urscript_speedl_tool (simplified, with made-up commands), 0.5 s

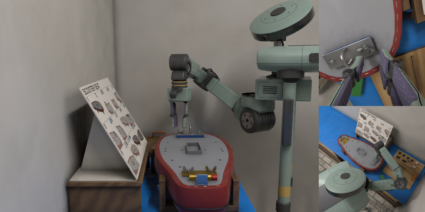R 77 278 1360, -1 100 0, -92 -1 40, 29. Base. Camera 451, 0 15 99, 100 2 0

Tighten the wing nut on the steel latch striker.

speedl(in_tool([0.004, -0.005, 0.017, 0.00, 0.00, 0.00]), a=5)
rq_move(194)
set_base([0.000, 0.000, 0.000])
